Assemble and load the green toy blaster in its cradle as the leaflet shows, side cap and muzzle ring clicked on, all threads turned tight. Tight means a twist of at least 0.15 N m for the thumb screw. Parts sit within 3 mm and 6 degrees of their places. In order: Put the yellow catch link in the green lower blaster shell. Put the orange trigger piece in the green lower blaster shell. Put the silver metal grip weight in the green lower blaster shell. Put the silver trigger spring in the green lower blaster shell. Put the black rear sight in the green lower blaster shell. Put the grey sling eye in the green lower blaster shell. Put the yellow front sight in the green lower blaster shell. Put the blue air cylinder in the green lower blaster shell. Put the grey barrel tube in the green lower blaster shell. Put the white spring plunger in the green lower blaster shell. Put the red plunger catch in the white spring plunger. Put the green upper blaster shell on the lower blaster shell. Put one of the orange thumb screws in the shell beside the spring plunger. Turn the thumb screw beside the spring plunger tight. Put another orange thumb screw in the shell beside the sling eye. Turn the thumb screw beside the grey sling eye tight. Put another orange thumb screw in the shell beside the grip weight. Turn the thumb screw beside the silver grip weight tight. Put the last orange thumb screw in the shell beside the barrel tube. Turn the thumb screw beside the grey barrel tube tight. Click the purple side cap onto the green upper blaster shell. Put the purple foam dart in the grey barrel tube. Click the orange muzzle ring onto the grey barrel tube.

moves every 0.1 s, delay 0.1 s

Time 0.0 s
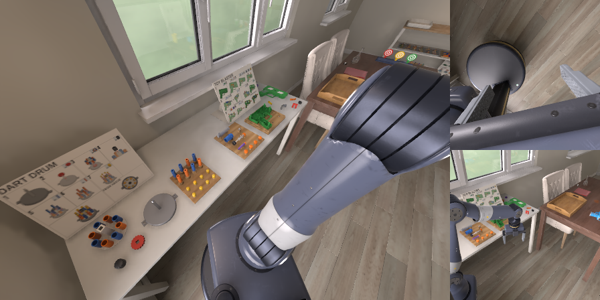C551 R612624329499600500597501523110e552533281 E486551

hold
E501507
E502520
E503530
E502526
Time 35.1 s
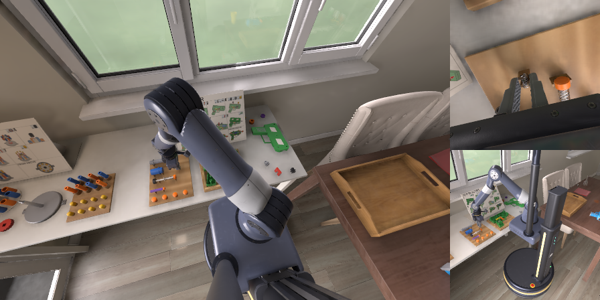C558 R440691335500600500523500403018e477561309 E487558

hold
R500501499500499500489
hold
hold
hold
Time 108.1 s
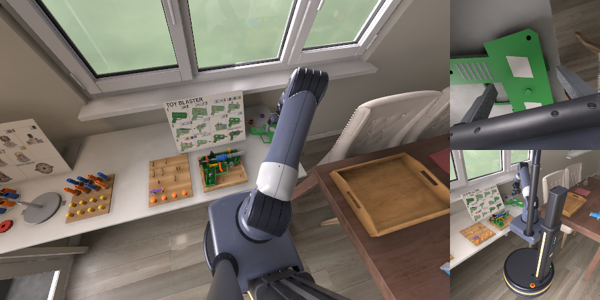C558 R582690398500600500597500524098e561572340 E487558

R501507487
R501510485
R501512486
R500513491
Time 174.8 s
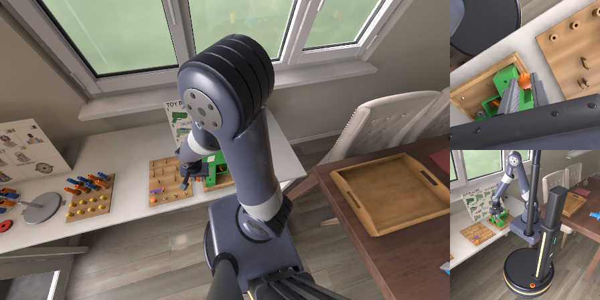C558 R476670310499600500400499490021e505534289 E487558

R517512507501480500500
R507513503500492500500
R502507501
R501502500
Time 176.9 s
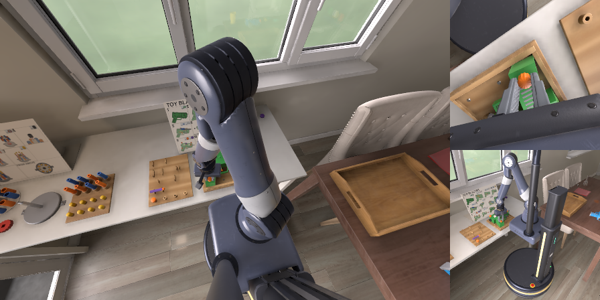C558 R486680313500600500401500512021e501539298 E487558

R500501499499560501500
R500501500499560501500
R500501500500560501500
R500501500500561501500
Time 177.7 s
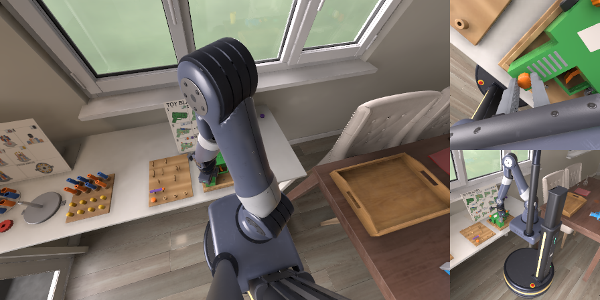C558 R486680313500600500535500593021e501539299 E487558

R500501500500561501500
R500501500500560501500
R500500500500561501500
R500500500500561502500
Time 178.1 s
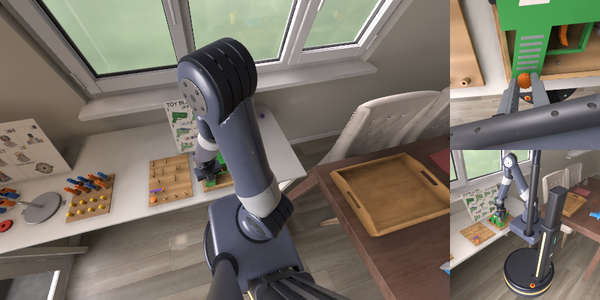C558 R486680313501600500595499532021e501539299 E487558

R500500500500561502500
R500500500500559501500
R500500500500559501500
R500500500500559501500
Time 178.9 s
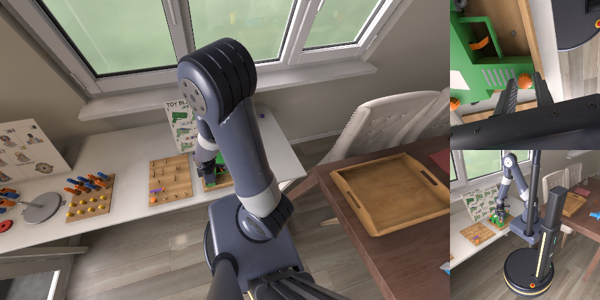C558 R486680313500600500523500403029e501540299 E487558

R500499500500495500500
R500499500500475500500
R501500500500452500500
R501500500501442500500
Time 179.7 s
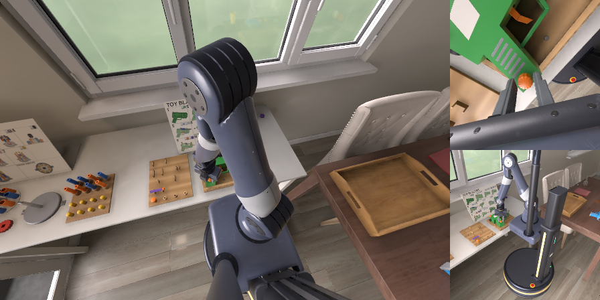C558 R486680313500600500598500480029e501539299 E487558

R500500500500439500500
R501499500501440500500
R501499500501441500500
R501500500500440499500
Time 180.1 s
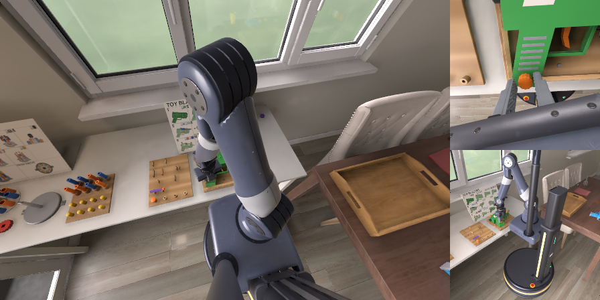C558 R485680313500600500583500555029e501539299 E487558

R501500500500440499500
R501500500501440500500
R501499500501441500500
R501499500500439500500
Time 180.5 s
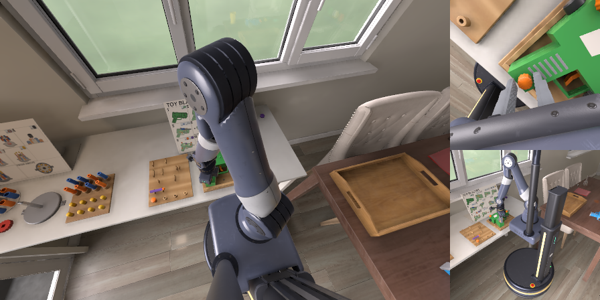C558 R486680313500600500509500600029e501540299 E487558

R500500500500441499500
R501500500501441499500
R501500499501440500500
R501499499500439500500
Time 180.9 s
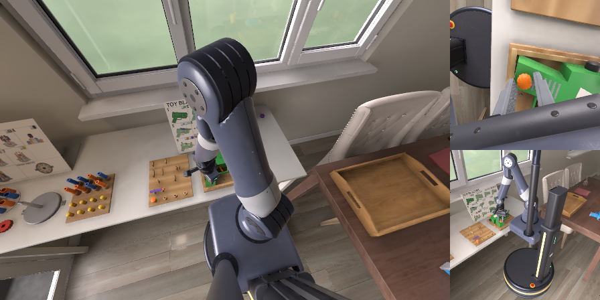C558 R485680313500600500428500569029e501540299 E487558

R501499500500440500500
R500500501501442500500
R501500500501445500483
R501500499500465500500
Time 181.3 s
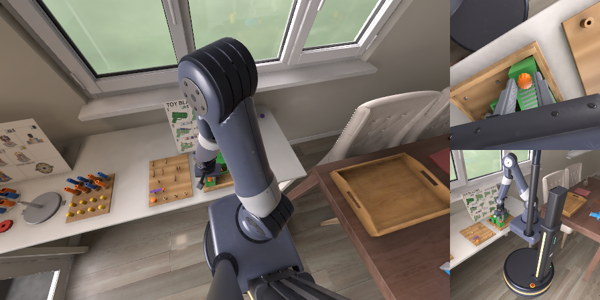C558 R485680313500600500401500485029e501539299 E487558

hold
hold
R500500500500500500500
hold
hold
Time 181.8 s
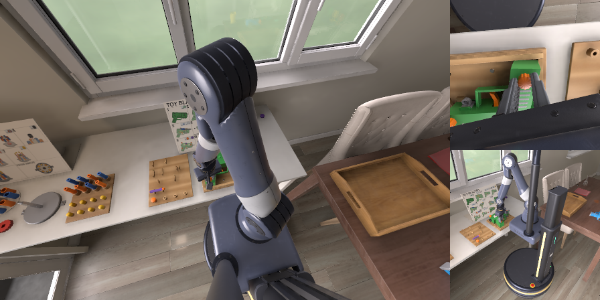C558 R486680313500600500410500456021e501539299 E487558

R500500500500525500500
R500500500500550500500
R500500500500559501500
R500500500499560501500
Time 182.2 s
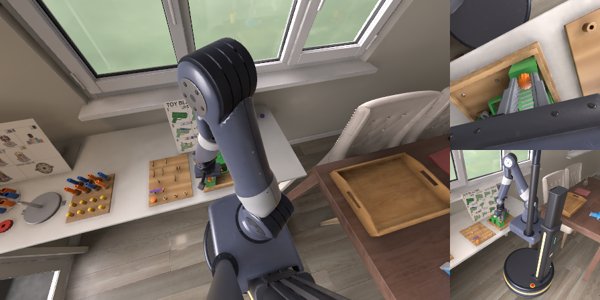C558 R486680313500600500400500501021e501540299 E487558

R500500500499560501500
R500500500500561501500
R500500500500560501500
R500500500500561501500
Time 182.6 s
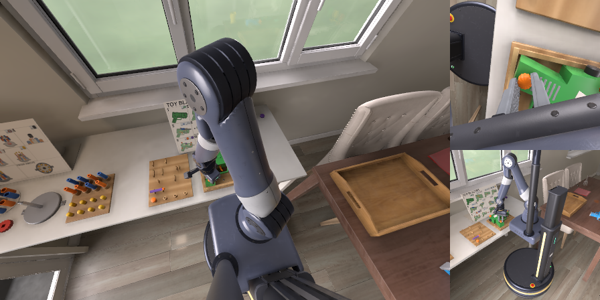C558 R486680313500600500439500579021e501540299 E487558

R500500500500560501500
R500500500500560501500
R500500500500560501500
R500500500500560501500
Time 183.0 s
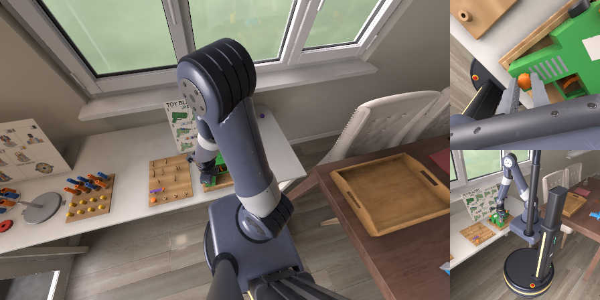C558 R486681313500600500524500597021e501540299 E487558

R500499500500561501500
R500499500500559501500
R500499500500560501500
R500499500500559502500
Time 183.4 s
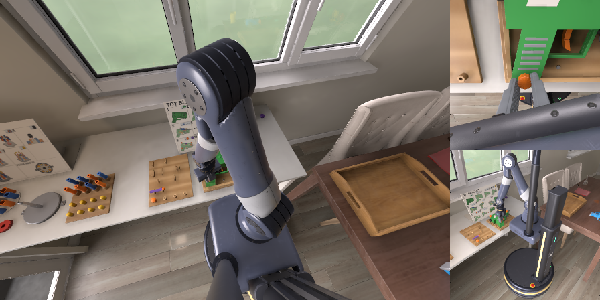C558 R486681313501600500591499541021e500540299 E487558

R500499500500560502500
R500499500500559501500
R500499500500560501500
R500500500500560501500
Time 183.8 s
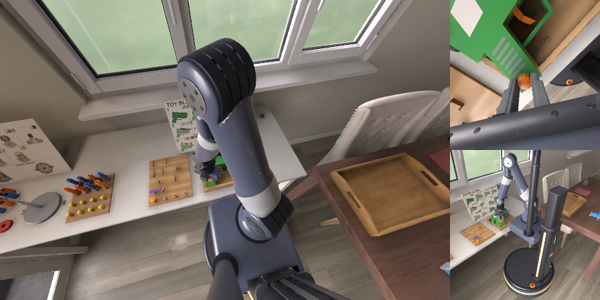C558 R486681313501600500589499454021e500540299 E487558

R500499500500559501500
R500499500500555501510
R500499500500535501508
R501500499500513501500
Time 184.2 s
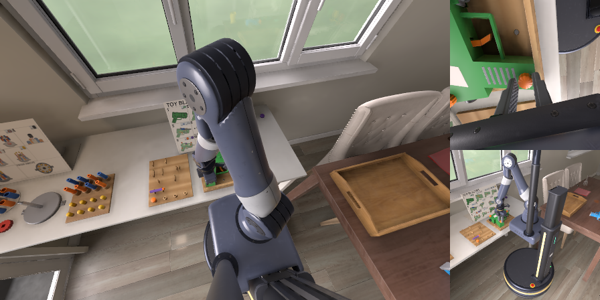C558 R485681313501600500526500404030e501540299 E487558

R501500499
R501500499500496500500
R501499500501474500500
R501499500501452500500
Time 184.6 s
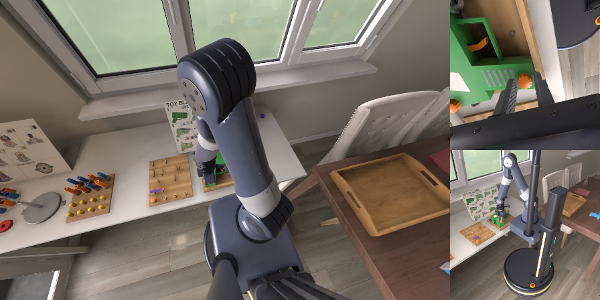C558 R486681313500600500529500404029e501540299 E487558

R501500500500443500500
R501500500500441500500
R500500500500440500500
R500499500501440499500
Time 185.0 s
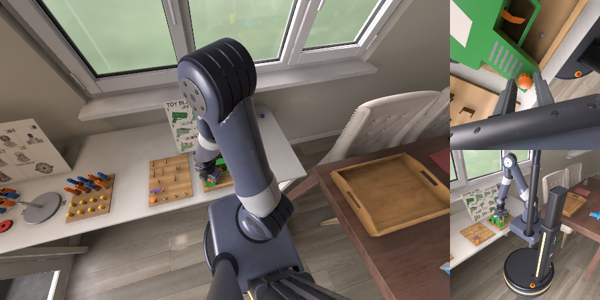C558 R486681313500600500591500458029e501540299 E487558

R501500500501439499500
R501500499500440500500
R501500500500441500500
R501499500500440500500
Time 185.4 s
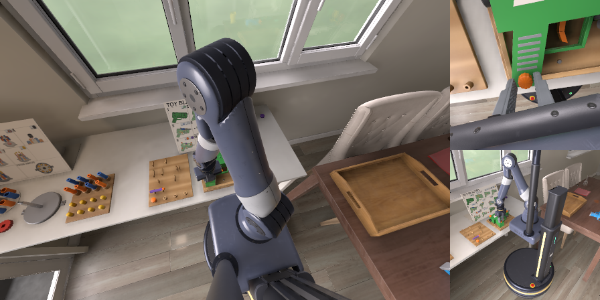C558 R485681313500600500583500556029e501540299 E487558

R501499500500441499500
R501500500501441499500
R500500500501439500500
R501499500500440500500
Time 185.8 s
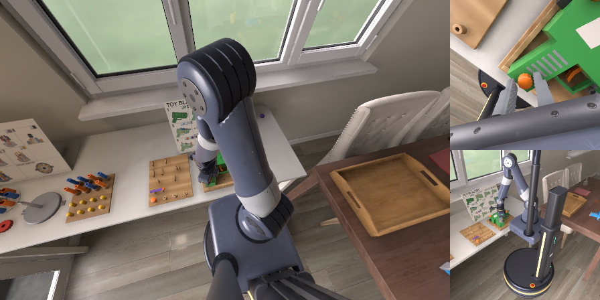C558 R486681313500600500519500598029e501540299 E487558

R501499500500441500500
R501500500501440500500
R501500500501439500500
R501500500501440499500
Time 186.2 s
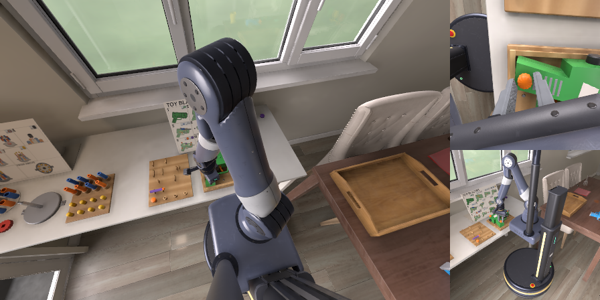C558 R486681313499600500436500577029e501540299 E487558

R500499500501439499500
R500499499500440500500
R501500500500442500500
R501500500500444500483
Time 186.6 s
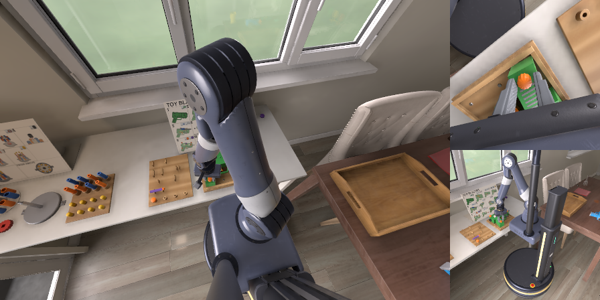C558 R485681313500600500401500486029e501540299 E487558

R501500500500465500500
R501499500501488500500
hold
hold
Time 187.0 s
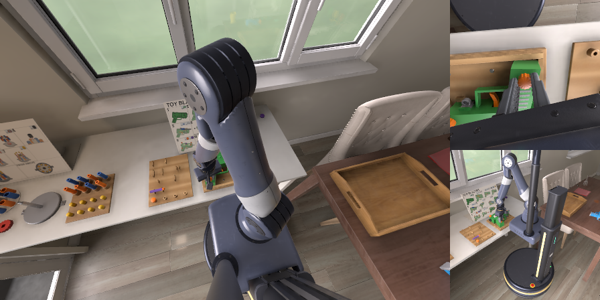C558 R486681313500600500411500455021e501540299 E487558

R500499500500501500500
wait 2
R500500500500525500500
R500500500500550500500
R500500500499559501500
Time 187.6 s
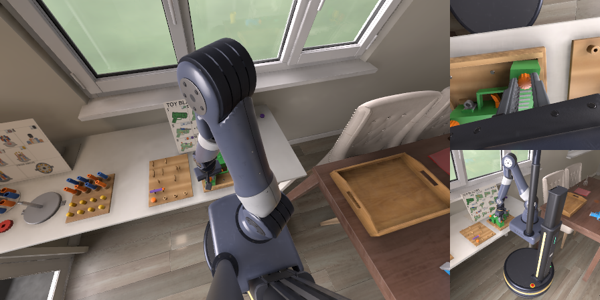C558 R486681313500600500405500469021e501540299 E487558

R500500500499560501500
R500500500500560501500
R500500500500561501500
R500500500500561501500
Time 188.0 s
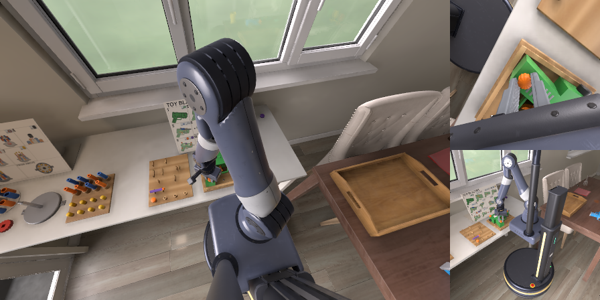C558 R486681313500600500416500554021e500540299 E487558

R500499500500559501500
R500499500500560501500
R500499500500560501500
R501499500500560501500
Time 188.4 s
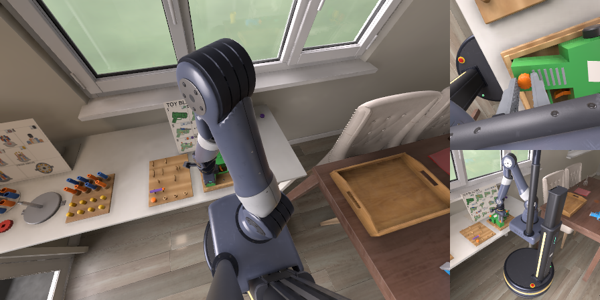C558 R486681313500600500491500600021e500540299 E487558

R501499499500561501500
R500499499500559501500
R500499500500560501500
R500499500500560501500
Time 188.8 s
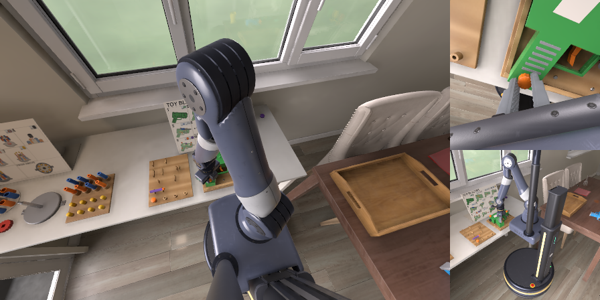C558 R486681313501600500572499569021e500540299 E487558

R500499500500561502500
R500499500500559502500
R500499500500560501500
R500500500500559501500
